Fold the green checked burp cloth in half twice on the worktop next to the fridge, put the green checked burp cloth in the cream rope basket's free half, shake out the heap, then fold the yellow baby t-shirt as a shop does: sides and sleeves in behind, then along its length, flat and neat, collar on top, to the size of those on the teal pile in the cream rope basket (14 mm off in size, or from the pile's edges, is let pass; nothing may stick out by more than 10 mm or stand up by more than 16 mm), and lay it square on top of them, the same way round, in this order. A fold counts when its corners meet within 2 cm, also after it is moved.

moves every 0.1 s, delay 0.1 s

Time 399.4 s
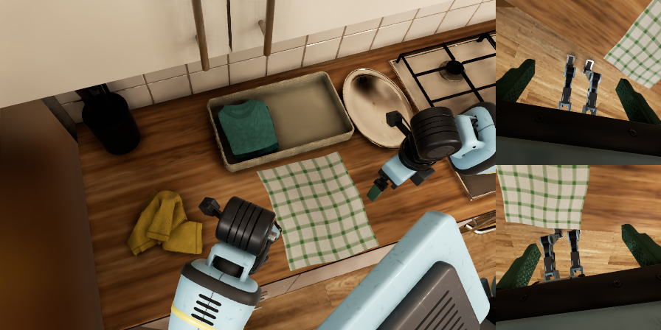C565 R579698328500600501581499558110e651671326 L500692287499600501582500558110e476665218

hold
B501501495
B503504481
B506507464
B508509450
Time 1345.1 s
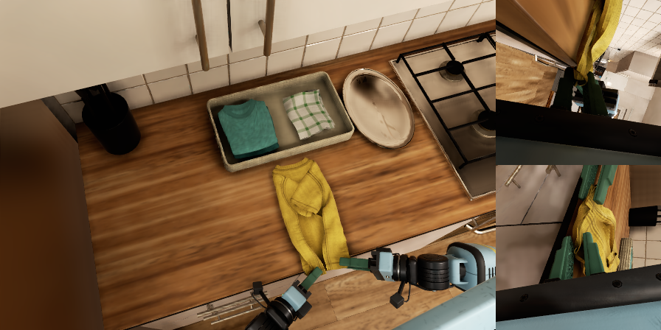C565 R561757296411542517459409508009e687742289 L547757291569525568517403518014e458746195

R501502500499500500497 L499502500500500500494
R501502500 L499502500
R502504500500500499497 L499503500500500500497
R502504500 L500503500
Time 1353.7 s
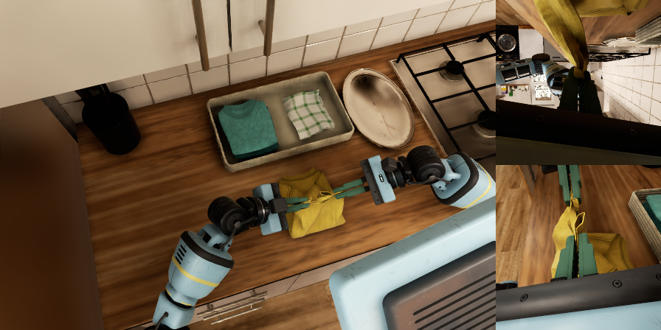C565 R554726332411542482472480594004e671734319 L537726327586542529478480595004e456730247

hold
R500500501497501499500 L500500501497499499500
R499501503493502498500 L499500503493498498500
R498501504489502498500 L498501505489498497500
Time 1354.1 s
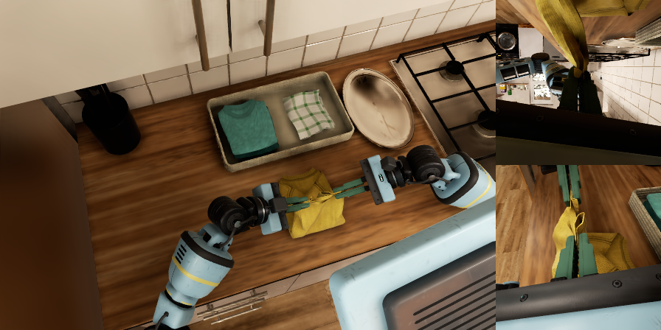C565 R554726332411542482473483595004e671734319 L537726328586542528477483596004e456730247

R498501505486503497500 L498501506486497496500
R498501506485504496500 L499501506485496496500
R498501506486504497500 L499502506486496496500
R499502506486503497500 L498502507486497495500
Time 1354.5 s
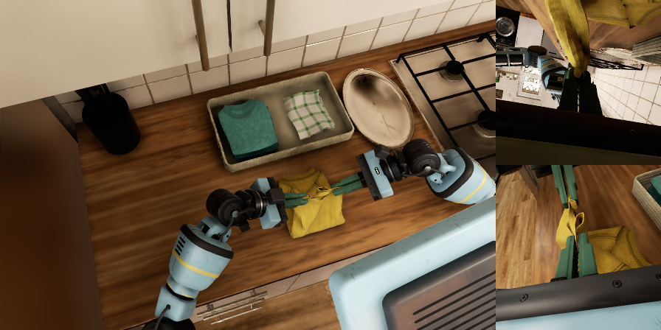C565 R553726335412542477477504597004e668733320 L537726330588542524472504596004e458729250

R498503507486503496500 L498502507486497496500
R498503508486504496500 L498503508485496497500
R498503508486504496500 L497504508485496497500
R498504508486504496500 L498504508486496497500
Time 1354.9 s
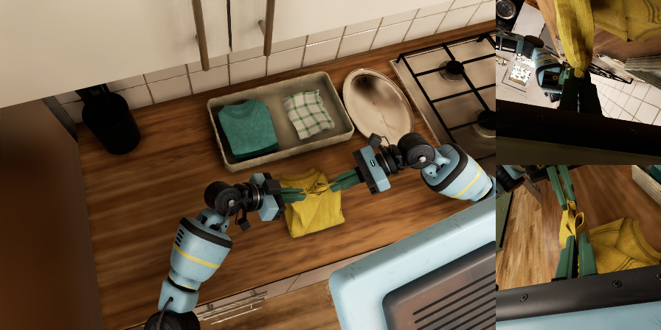C565 R552728338413542473483526595004e666733321 L536728334589542519468527591004e460728253

R498505508486505495500 L498506508486495497500
R498506509486505495500 L497507509485495497500
R498507510486504495500 L497506509485496497500
R498508510486504495500 L497507509485496498500
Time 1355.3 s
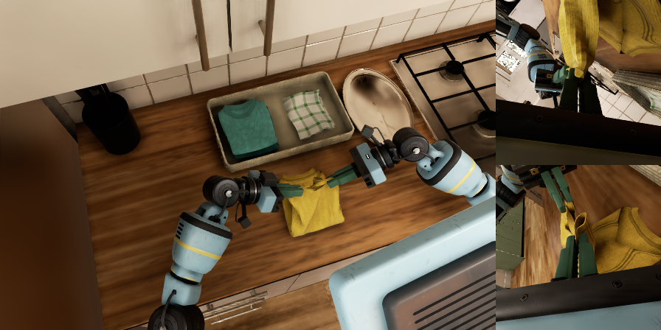C565 R551730342414542470492547588004e663732322 L535730337590541516464547580004e462728257

R498508510486504494500 L497508510485496499500
R498509510487504494500 L497509510485496499500
R498509511487504494500 L497510511486496499500
R497511510486504493500e492488504 L497511510486496499500
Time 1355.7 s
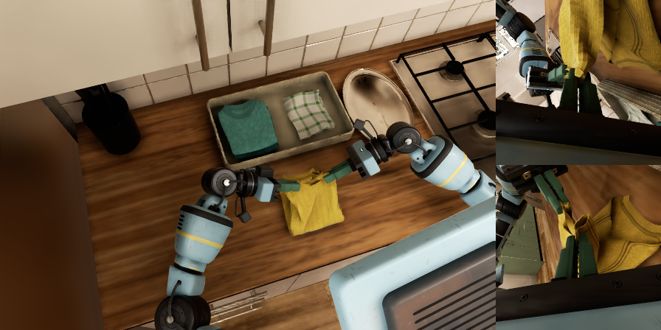C565 R550733346416542466500563578004e659732323 L534733341590542512461563567004e465727261

R497511510486504493500e496477505 L497511510485496499500
R498511510488504493500e496474505 L497512509485497500500
R499512509488504492500e493476504 L498513508485497501500
R499513508489504492500e490480504 L498512507486497501500
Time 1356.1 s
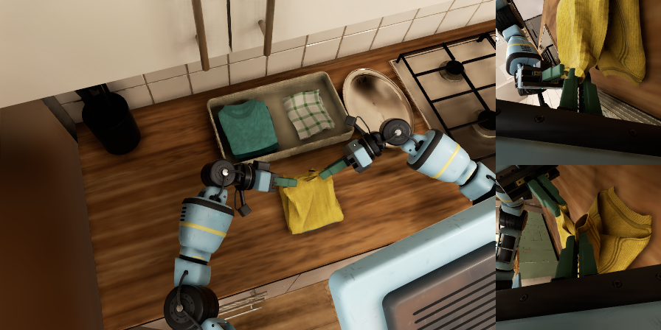C565 R549739350419544462513578562004e655724325 L532739346590544507458578547004e470726266

R499511507491503494500e491485502 L498511506488497501500
R500509505493502495500e492489501 L498509504491498501500
R500505503495502496500e494492501 L499506503494498501500
R500503501497501498500e498496500
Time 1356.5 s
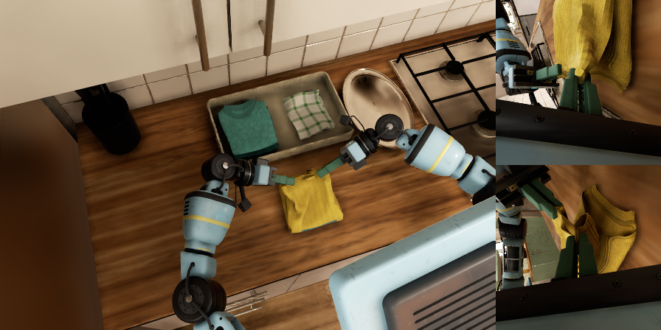C565 R548744353421546459522583550004e651717326 L532743348589546503456584533004e474725270

L500501500
hold
hold
hold
hold
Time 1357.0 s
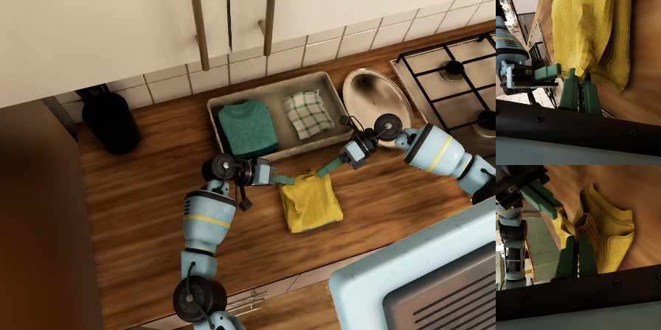C565 R548744353422546458523584549004e651716326 L532744349589546503455584532004e474725270

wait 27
R501502501498501499500 L500502500498500500500
R501504502497501498500e497497500 L500504501496499500500
R501506502495501498500e494495501 L500506502494499500500
R500507502494501497500e493495500 L499508502492499500500
R501508502494502497500e493496501 L500508501492499499500
